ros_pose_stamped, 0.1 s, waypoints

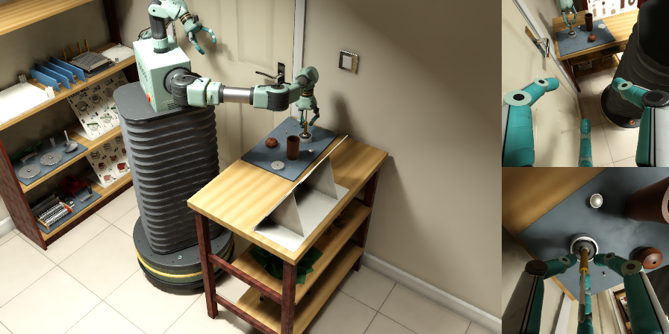R 577 -262 927, 1 -2 -100, -86 51 -2, 30, tips 0 -24 147, 20 11 146, -20 11 147. L 302 276 1130, 26 -72 -64, -79 -54 29, 90, tips 0 53 147, 46 -26 147, -46 -26 147. Base. Camera -384 -1853 2183, 31 71 -63, 91 -41 -2
right_pose: {position: {x: 0.5774, y: -0.2620, z: 0.9271}, orientation: {x: 0.496, y: -0.868, z: 0.012, w: 0.004}}
right_gripper: {position: 0.0300}
right_thumb: {thumb_x: 0.0000, thumb_y: -0.0235, thumb_z: 0.1468}
right_index: {index_x: 0.0200, index_y: 0.0111, index_z: 0.1463}
right_middle: {middle_x: -0.0197, middle_y: 0.0111, middle_z: 0.1465}
left_pose: {position: {x: 0.3018, y: 0.2760, z: 1.1305}, orientation: {x: 0.827, y: -0.370, z: 0.295, w: 0.305}}
left_gripper: {position: 0.0898}
left_thumb: {thumb_x: 0.0000, thumb_y: 0.0532, thumb_z: 0.1469}
left_index: {index_x: 0.0459, index_y: -0.0264, index_z: 0.1469}
left_middle: {middle_x: -0.0457, middle_y: -0.0261, middle_z: 0.1469}
base: {forward: 0.0000, left: 0.0000, turn_left: 0.000}

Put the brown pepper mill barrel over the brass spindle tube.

right_pose: {position: {x: 0.5206, y: -0.3095, z: 0.9626}, orientation: {x: 0.496, y: -0.868, z: 0.012, w: 0.004}}
right_gripper: {position: 0.0738}
right_thumb: {thumb_x: 0.0000, thumb_y: -0.0450, thumb_z: 0.1467}
right_index: {index_x: 0.0393, index_y: 0.0221, index_z: 0.1463}
right_middle: {middle_x: -0.0389, middle_y: 0.0221, middle_z: 0.1465}
left_pose: {position: {x: 0.3012, y: 0.2755, z: 1.1307}, orientation: {x: 0.826, y: -0.368, z: 0.295, w: 0.308}}
left_gripper: {position: 0.0892}
left_thumb: {thumb_x: 0.0000, thumb_y: 0.0531, thumb_z: 0.1461}
left_index: {index_x: 0.0462, index_y: -0.0267, index_z: 0.1471}
left_middle: {middle_x: -0.0460, middle_y: -0.0261, middle_z: 0.1471}
base: {forward: 0.0005, left: 0.0002, turn_left: 0.000}
